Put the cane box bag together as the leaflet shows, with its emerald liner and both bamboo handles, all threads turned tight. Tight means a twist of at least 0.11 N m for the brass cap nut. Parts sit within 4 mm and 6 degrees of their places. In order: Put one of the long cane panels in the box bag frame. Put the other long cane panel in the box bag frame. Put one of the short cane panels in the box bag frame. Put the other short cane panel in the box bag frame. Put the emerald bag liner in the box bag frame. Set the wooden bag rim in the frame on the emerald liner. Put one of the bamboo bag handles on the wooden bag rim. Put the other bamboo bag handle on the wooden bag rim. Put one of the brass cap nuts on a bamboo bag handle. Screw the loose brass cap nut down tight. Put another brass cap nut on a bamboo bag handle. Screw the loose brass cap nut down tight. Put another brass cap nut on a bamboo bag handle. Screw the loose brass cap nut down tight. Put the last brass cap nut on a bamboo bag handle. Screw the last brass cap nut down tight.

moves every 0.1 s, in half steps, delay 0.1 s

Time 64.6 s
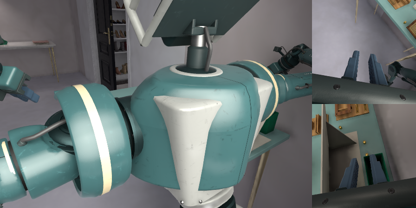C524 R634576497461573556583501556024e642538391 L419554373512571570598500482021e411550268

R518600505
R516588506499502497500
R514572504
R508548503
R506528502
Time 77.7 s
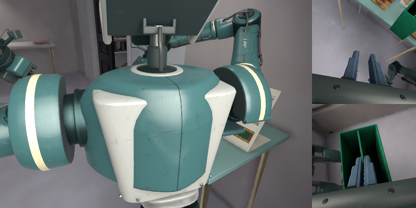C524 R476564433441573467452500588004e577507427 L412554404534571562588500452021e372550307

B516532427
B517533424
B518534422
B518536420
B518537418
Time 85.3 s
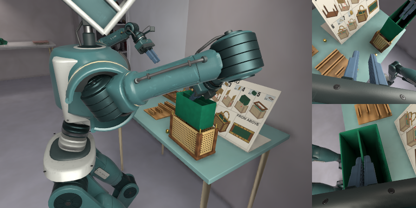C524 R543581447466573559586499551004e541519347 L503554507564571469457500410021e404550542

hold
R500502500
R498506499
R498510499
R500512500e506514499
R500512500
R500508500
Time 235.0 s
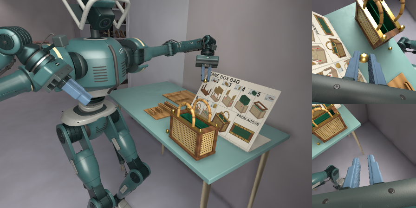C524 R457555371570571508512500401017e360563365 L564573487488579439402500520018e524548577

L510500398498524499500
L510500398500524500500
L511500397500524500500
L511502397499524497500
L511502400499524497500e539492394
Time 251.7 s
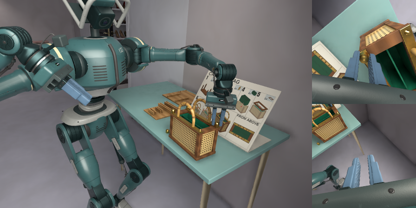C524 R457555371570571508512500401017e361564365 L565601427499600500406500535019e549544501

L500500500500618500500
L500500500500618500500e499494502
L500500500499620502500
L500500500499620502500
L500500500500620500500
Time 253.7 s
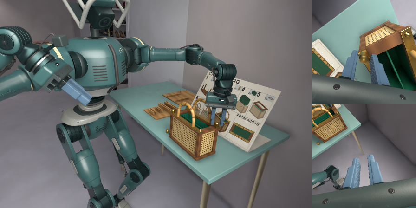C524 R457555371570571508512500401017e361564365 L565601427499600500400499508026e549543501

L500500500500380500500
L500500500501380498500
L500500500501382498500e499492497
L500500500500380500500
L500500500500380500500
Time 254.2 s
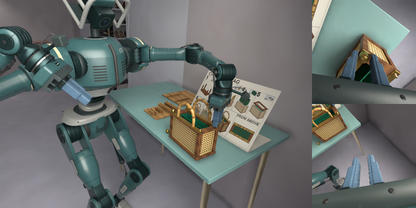C524 R457555371570571508512500401017e361564365 L565601427500600499449499414026e549543501

L500500500500382500500
L500500500500382500500
L500500500500380500500e499490497
L500500500502380501500
L500500500502380501500
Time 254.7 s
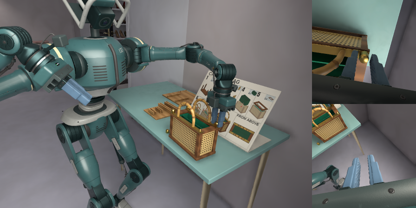C524 R457555371570571508512500401017e361564365 L565601427500600499555499417026e549541501

L502500501501380498500
L500500500501408498500
L500500500500454500500
hold
hold
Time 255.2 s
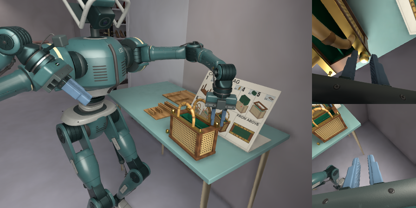C524 R457555371570571508512500401017e361564365 L565601427500600499598500478026e548540501

hold
L499500502500500500489
hold
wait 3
L500498500500502500495
L500498500500528500500
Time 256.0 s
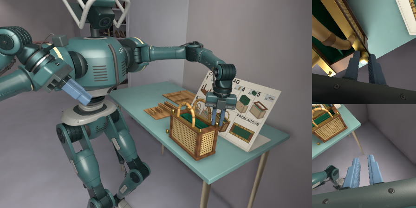C524 R457555371570571508512500401017e361564365 L565601428500600499598500478018e548540501

L500500500500574500500
L498500499500608500500
L498498499500618500500
L498498499499618502500
L500498500499620502500
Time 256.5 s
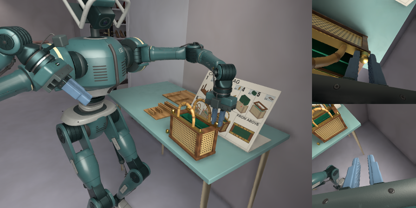C524 R457555371570571508512500401017e361564365 L565601428500600499560499420018e549541501

L500498500500620500500e499496502
L500498500500620500500
L499498502500620500500
L499498502500620500500
L499498502499620502500
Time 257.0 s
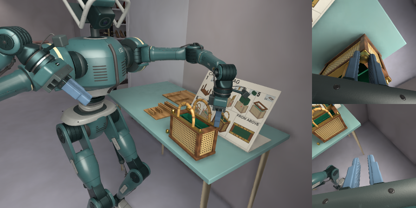C524 R457555371570571508512500401017e361564365 L565601427500600500455499411018e549542501

L500498500499620502500
L500498500500618500500
L500498500500618500500
L500498500499620502500
L500498500499620502500
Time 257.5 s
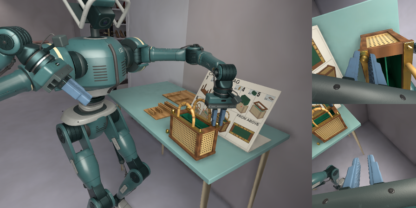C524 R457555371570571508512500401017e361564365 L565601427500600500400500502018e549544501

L500498500500620500500
L500498500500620500500
L500498500499620502500
L500498500499620502500e499496504
L500498500499618502500
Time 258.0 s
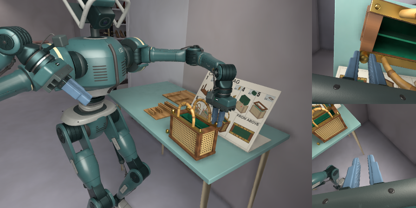C524 R457555371570571508512500401017e361564365 L565601427499600500458500591018e549545501

L500498500500620500500
L500498500500592500510
L500498500500544500507
L500500500500512500500
hold
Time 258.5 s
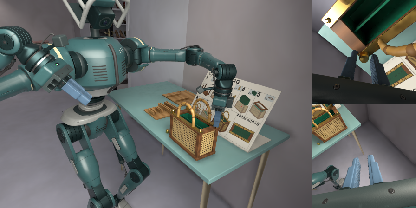C524 R457555371570571508512500401017e361564365 L565601428500600500542500591028e549545501

L500502500500472500500
L500500500500426500500
L500500500500392500500
L500500500500382500500
L500500500501380498500
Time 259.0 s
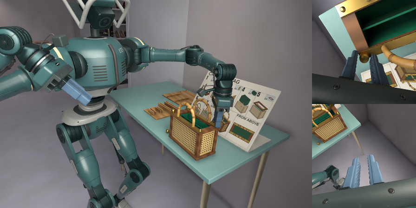C524 R457555371570571508512500401017e361564365 L565601427500600500497500600025e549545501

L500500500501380498500e499492502
L500500500500380500500
L500500500500382500500
L500500500500382500500
L500500500500380500500
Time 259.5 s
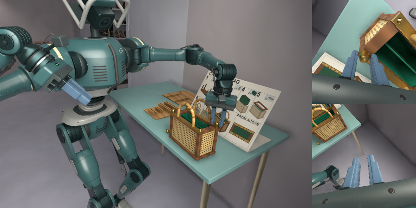C524 R457555371570571508512500401017e361564365 L565601427499600500409500541025e549544501

L500500500500380500500
L500500500501380498500e499490502
L500500500501380498500
L498500499500382500500
L500500500500382500500
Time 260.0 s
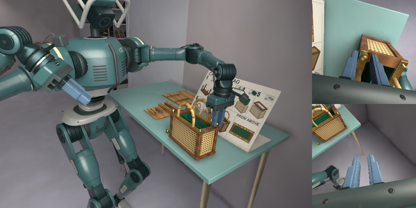C524 R457555371570571508512500401017e361564365 L565601427500600499424500435025e549543501

L502500501500380500500
L500500500500380500500
L500500500500380500500
L500498500500380500500e499490497
L500500500502380501500
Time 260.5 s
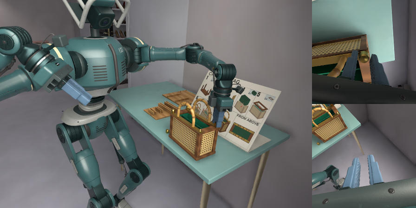C524 R457555371570571508512500401017e361564365 L565601427500600499525499403025e549542501

L498500499502380501500
L500500500501382498500
L502500501501408498500
L500500500500454500500
L500500500
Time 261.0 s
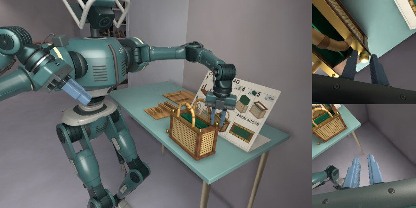C524 R457555371570571508512500401017e361564365 L565601427500600500596500472025e548540501

hold
hold
L500500500500500500489
hold
hold
hold
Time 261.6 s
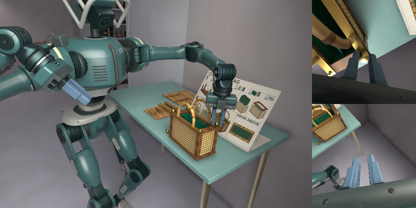C524 R457555371570571508512500401017e361564365 L565601427500600499598500478019e548540501

L500500500500528500500
L500500500500574500495
L500500500500606500500
L500500500500616500500
L500500500499618502500e500498500
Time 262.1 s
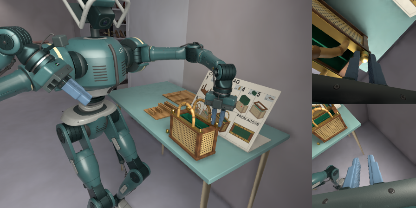C524 R457555371570571508512500401017e361564365 L565601427500600499577500436018e548541501

L500500500499620502500
L500500500500620500500
L500500500500618500500
L500500500500618500500
L500500500500618500500
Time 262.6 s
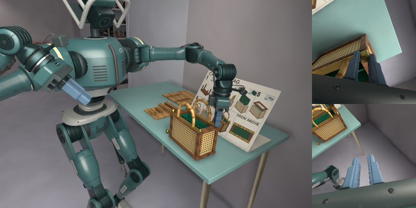C524 R457555371570571508512500401017e361564365 L565601428499600500477500403018e549542501

L500500500499618502500
L500500500499620502500
L501500498499620502500
L501500498499618502500
L498500499497618501500
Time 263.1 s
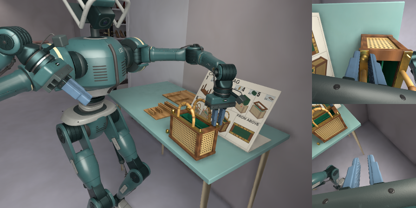C524 R457555371570571508512500401017e361564365 L565601428499600500402499478018e549544501

L498500499497618501500
L500500500500618500500
L500500500500618500500e499494497
L498500499500592500510
L498500499500546500506
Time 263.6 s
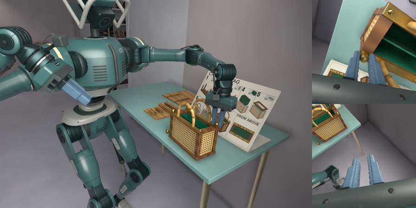C524 R457555371570571508512500401017e361564365 L565601428500600500436500577018e549544501

hold
hold
L502500501500476500500
L502500501500434500500
L500500500500404500500
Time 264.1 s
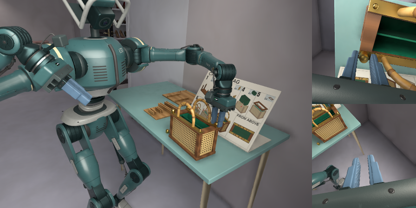C524 R457555371570571508512500401017e361564365 L565601427500600500447500585024e549544501

L500500500500396500500
L500500500500396500500
L500500500500394500500
L500500500500418500476
L500500500500460500500
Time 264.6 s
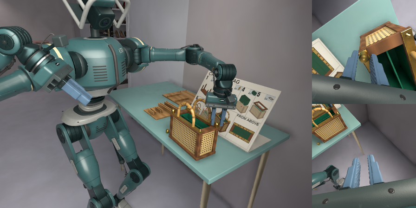C524 R457555371570571508512500401017e361564365 L565601427500600500400500507024e549544501

hold
hold
L500500500500518500500
L500500500500550500500
L500500500500554500500
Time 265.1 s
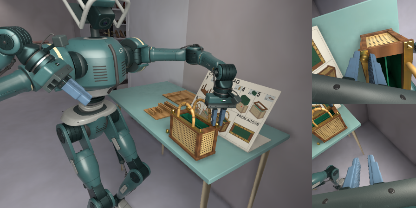C524 R457555371570571508512500401017e361564365 L565601427500600499400499495018e549544501

L500498500500530500500
hold
hold
hold
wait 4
L500496500500516500500
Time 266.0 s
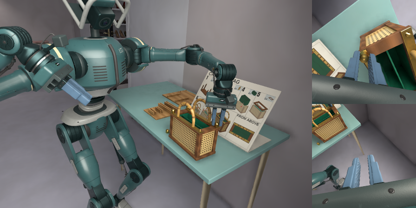C524 R457555371570571508512500401017e361564365 L565601427500600500402500520018e549544501

L500496500500534500500
L500498500500542500500
L500498500500542500500
L500498500500542500500
L500498500500540500500
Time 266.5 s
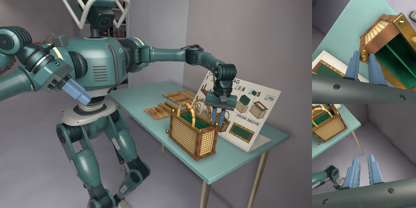C524 R457555371570571508512500401017e361564365 L565601427500600500413500549018e549544501

L500498500500530500500
L500498500500520500500
L500498500500514500500
L500498500500514500500
L500498500500514500500
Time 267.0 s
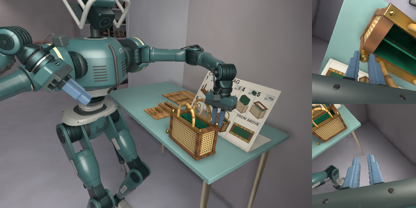C524 R457555371570571508512500401017e361564365 L565601428500600500426500568018e549544501

L500498500500514500500
L500498500500514500500
L500500500500494500500
hold
hold
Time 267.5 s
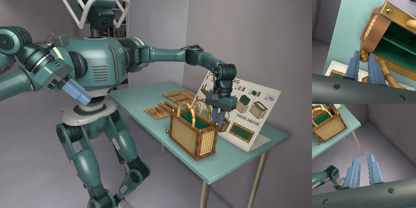C524 R457555371570571508512500401017e361564365 L565601428500600500430500571018e549545501

hold
hold
L500500500500514500500
L500500500500526500500
L500500500500530500500
L500500500500528500500
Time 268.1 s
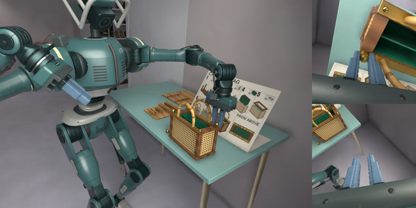C524 R457555371570571508512500401017e361564365 L565601428500600500438500579018e549545501

L500500500500518500500
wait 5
L500502500
hold
hold
L500502500500500500510
L500502500500500500508
hold
hold
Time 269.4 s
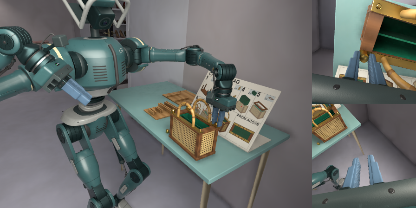C524 R457555371570571508512500401017e361564365 L565601428500600500447500585018e549545501

hold
hold
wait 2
L500500500500500500474
hold
hold
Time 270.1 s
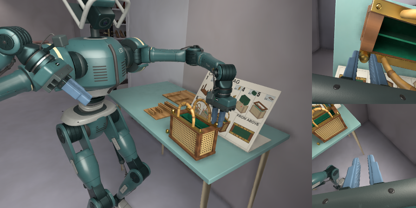C524 R457555371570571508512500401017e361564365 L565601427500600500447500585019e549545501

hold
L500500500500510500500
L500500500500526500500
L500500500500538500500
L500500500500488500500
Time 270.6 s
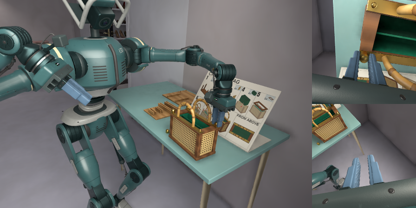C524 R457555371570571508512500401017e361564365 L565601427500600500458500591018e549545501

hold
hold
hold
hold
L500500500500514500500
L500500500500528500500
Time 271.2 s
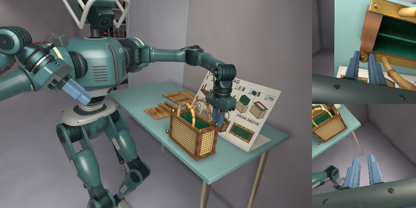C524 R457555371570571508512500401017e361564365 L565601427500600500451500587018e549545501

L500500500500532500500
L500500500500528500500
L500500500500516500500
L500500500500506500500
hold
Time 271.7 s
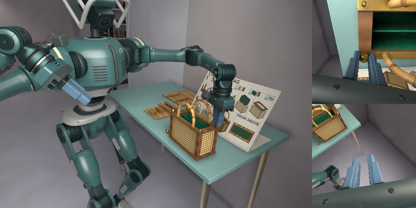C524 R457555371570571508512500401017e361564365 L565601427500600500470500595018e549545501

hold
L500500500500500500510
L500500500500500500508
hold
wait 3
L500500500500500500474
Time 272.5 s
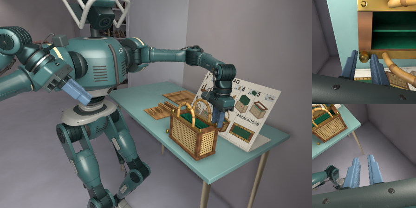C524 R457555371570571508512500401017e361564365 L565601427500600500470500596026e549545501

hold
hold
hold
L500500500500514500500
L500500500500538500500
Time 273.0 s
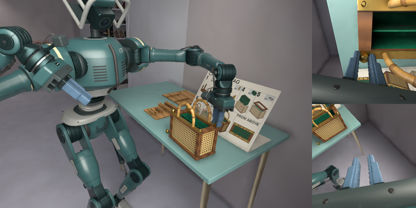C524 R457555371570571508512500401017e361564365 L565601427500600500470500596018e549545501

L500500500500554500500
L500500500502558501500
L500500500502552501500
L500500500500544500500
L500500500500536500500
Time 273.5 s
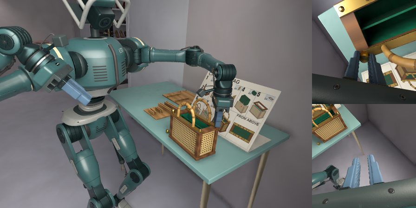C524 R457555371570571508512500401017e361564365 L565601427500600500514500599018e549546501

L500500500500530500500
L500500500500520500500
hold
hold
L499500502500500500510
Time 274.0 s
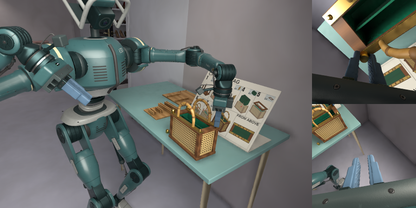C524 R457555371570571508512500401017e361564365 L565601427501600500535500594018e549546501

L499500502500500500508
L500500500
hold
hold
hold
L500488500500496500500
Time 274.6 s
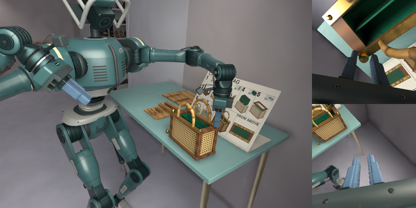C524 R457555371570571508512500401017e361564365 L565601428501600500535500594026e549546501

L501476503499490502500
L502466516497482501500
L505466532496472502509
L510478557493466503500
L510494579489462505500
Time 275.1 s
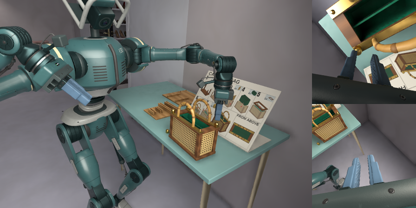C524 R457555371570571508512500401017e361564365 L566594432500600497519503598033e550543505

L505502590487462506500
L494506592487462508500
L479506587489462509500e486504608
L464504579489462509500
L446500574489462509500
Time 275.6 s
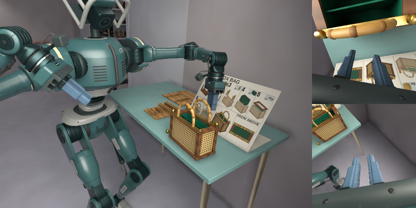C524 R457555371570571508512500401017e361564365 L564595456497599485483514598035e549545534

L434500571489462512500
L429498568488462514500
L425498566490462515500
L425502563490464515500
L427508555490464515500
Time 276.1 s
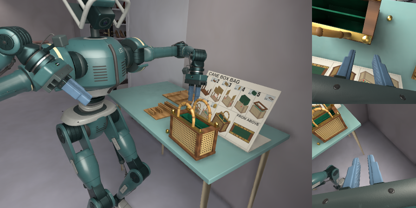C524 R457555371570571508512500401017e361564365 L545595475493596473448520583035e538547561

L432520537491464518500
L440536515491464521500
L446554491491464521500
L451566472492466519500
L454572460492466519500
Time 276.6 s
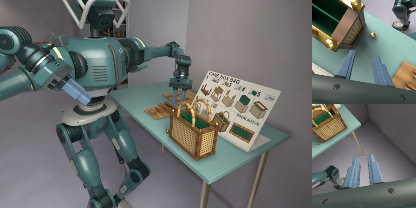C524 R457555371570571508512500401017e361564365 L529604479489591461420515558035e526549576

L457574457493466522500
L463564461494470520500
L471552468496474517500
L480536480497480512500
L489522488497488508500e511502488
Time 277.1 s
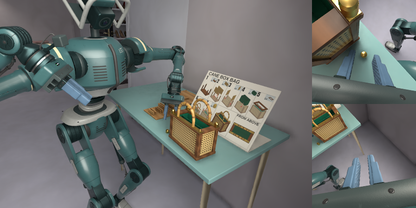C524 R457555371570571508512500401017e361564365 L518621469485587453406502534035e532554568

L494510494
hold
hold
hold
L502508501e499510502
L502518501e501514496
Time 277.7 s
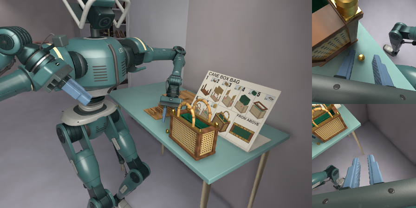C524 R457555371570571508512500401017e361564365 L517623468484586451405500530035e534554567

L500530500501498498500e504514493
L500536500
L500540500
L500536500
L500526500
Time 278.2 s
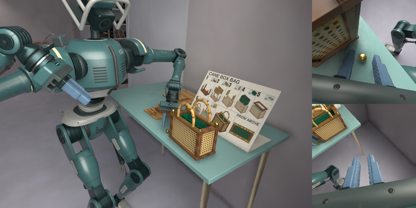C524 R457555371570571508512500401017e360563365 L518631468486586451404501530035e535558565

L500516500
hold
hold
hold
L500500500500500500465
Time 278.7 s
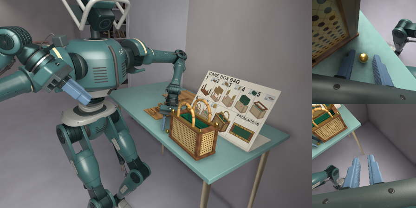C524 R457555371570571508512500401017e360563365 L518635468485586452404501530035e536559564

hold
hold
hold
hold
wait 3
L502488501
